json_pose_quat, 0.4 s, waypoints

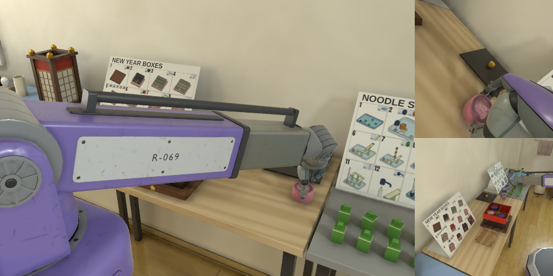R 715 -233 39, -1 -1 -100, 98 22 -1, 52, tips 15 13 122, 24 81 123, 6 81 123, -9 31 77, -18 32 68. Base. Camera -148 -381 619, 79 42 -45, 47 -88 0
{"arm": {"position": [0.715, -0.233, 0.039], "rotation": [0.000, -0.625, -0.781, 0.004], "gripper": 0.052, "thumb": [0.015, 0.013, 0.122], "index": [0.024, 0.081, 0.123], "middle": [0.006, 0.081, 0.123], "ring": [-0.009, 0.031, 0.077], "little": [-0.018, 0.032, 0.068]}, "base": [0.000, 0.000, 0.000]}

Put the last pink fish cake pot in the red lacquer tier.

{"arm": {"position": [0.709, -0.213, 0.081], "rotation": [0.000, -0.612, -0.791, 0.004], "gripper": 0.037, "thumb": [0.016, 0.028, 0.120], "index": [0.023, 0.071, 0.123], "middle": [0.006, 0.072, 0.122], "ring": [-0.009, 0.029, 0.072], "little": [-0.016, 0.030, 0.062]}}
